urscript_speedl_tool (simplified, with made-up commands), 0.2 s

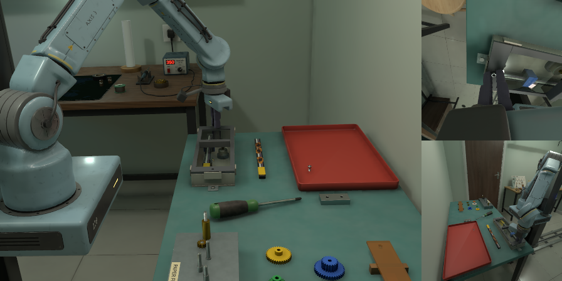R -7 443 1241, -1 100 -1, 38 0 -92, 7. Base. Camera 498, -2 37 93, 100 5 0

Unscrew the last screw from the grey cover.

speedl(in_tool([-0.010, 0.000, 0.000, 0.00, 0.04, -2.22]), a=5)
rq_move(255)
set_base([0.000, 0.000, 0.00])
